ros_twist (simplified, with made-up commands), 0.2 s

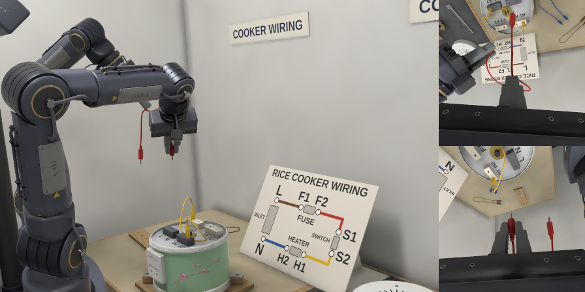R 380 -65 401, 11 64 -76, -98 17 0, 10. L 341 1 514, 57 -10 -82, 17 99 0, 0. Base. Camera 17 -1198 606, 40 90 -17, 91 -41 -7

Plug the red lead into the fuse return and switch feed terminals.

right_twist: {linear: {x: -0.016, y: -0.031, z: 0.220}, angular: {x: 0.11, y: -0.01, z: -0.01}}
right_gripper: {position: 0.000}
left_twist: {linear: {x: -0.036, y: 0.006, z: -0.094}, angular: {x: 0.00, y: 0.00, z: 0.00}}
left_gripper: {position: 0.000}
cmd_vel: {linear: {x: 0.000, y: 0.000}, angular: {z: 0.00}}
